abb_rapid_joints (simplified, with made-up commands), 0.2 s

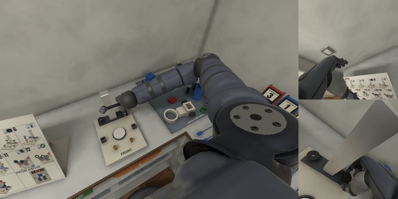R joints 67 50 -99 111 26 -69 94, 518 -209 48, 0 2 -100, 97 -23 0, 19, tips 15 23 125, 15 70 126, 7 45 69, -10 42 62, -22 41 56. L joints 103 47 -70 104 75 -96 54, 550 200 443, 0 0 -100, -100 0 0, 96, tips 15 12 123, 21 -106 124, 4 -106 125, -13 -107 122, -28 -104 102. Torso joints 738. Base. Head -40 50. Camera 109 -49 644, 49 -41 -77, -64 -76 0
T_ROB_R: MoveAbsJ [67.3,49.6,-98.8,111.4,26.4,-69.1,94.3], v10, fine, tool0;
T_ROB_R: g_MoveTo 18.8;
T_ROB_R: Set_thumb [14.7,23.4,125.0];
T_ROB_R: Set_index [15.2,69.7,126.0];
T_ROB_R: Set_middle [6.6,44.8,69.4];
T_ROB_R: Set_ring [-9.9,42.1,62.3];
T_ROB_R: Set_little [-22.0,40.9,55.8];
T_ROB_L: MoveAbsJ [103.2,46.8,-70.3,104.0,74.8,-95.6,53.7], v10, fine, tool0;
T_ROB_L: g_MoveTo 96.0;
T_ROB_L: Set_thumb [15.1,12.0,123.1];
T_ROB_L: Set_index [21.1,-105.7,124.2];
T_ROB_L: Set_middle [4.0,-106.2,125.3];
T_ROB_L: Set_ring [-12.5,-106.9,121.6];
T_ROB_L: Set_little [-28.1,-104.4,102.2];
Set_torso [737.8];
Set_base [0.0,0.0,0.0];
Set_head [-40.1,50.4];

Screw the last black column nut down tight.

T_ROB_R: MoveAbsJ [67.3,49.6,-98.8,111.3,26.5,-69.1,94.3], v10, fine, tool0;
T_ROB_R: g_MoveTo 17.2;
T_ROB_R: Set_thumb [2.7,25.4,125.0];
T_ROB_R: Set_index [27.2,67.7,126.0];
T_ROB_R: Set_middle [6.5,44.7,69.4];
T_ROB_R: Set_ring [-9.9,42.1,61.5];
T_ROB_R: Set_little [-21.8,40.9,55.9];
Set_head [-40.1,50.2];
